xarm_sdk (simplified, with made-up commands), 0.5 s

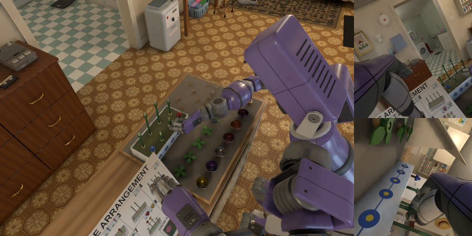R 577 5 100, 96 13 -23, -12 99 7, 0, tips 15 38 124, 16 56 126, 7 44 70, -10 41 62. L 343 350 352, 40 -26 -88, -83 29 -47, 96, tips 15 12 123, 21 -106 124, 4 -106 125, -13 -107 122. Base. Camera 223 503 909, 33 -52 -78, -88 -46 -7
right.set_servo_cartesian([576.6, 5.0, 100.1, 162.7, 75.9, 170.1])
right.set_gripper_position(0)
right.move_thumb(15.3, 38.0, 124.1)
right.move_index(16.3, 55.8, 126.0)
right.move_middle(6.6, 43.6, 70.1)
right.move_ring(-9.9, 41.0, 62.0)
left.set_servo_cartesian([342.8, 349.9, 352.3, -151.8, -5.8, -112.5])
left.set_gripper_position(850)
left.move_thumb(15.0, 12.0, 123.1)
left.move_index(21.1, -105.7, 124.2)
left.move_middle(4.0, -106.2, 125.3)
left.move_ring(-12.5, -106.9, 121.5)
base.move(0.0, 0.0, 0.0)

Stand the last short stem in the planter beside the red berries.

right.set_servo_cartesian([576.2, 5.1, 82.8, 168.2, 69.4, 175.3])
right.move_thumb(16.0, 43.0, 122.7)
right.move_index(17.1, 50.3, 124.3)
right.move_middle(6.5, 43.5, 70.7)
left.set_servo_cartesian([343.0, 350.0, 352.2, -151.8, -5.8, -112.5])
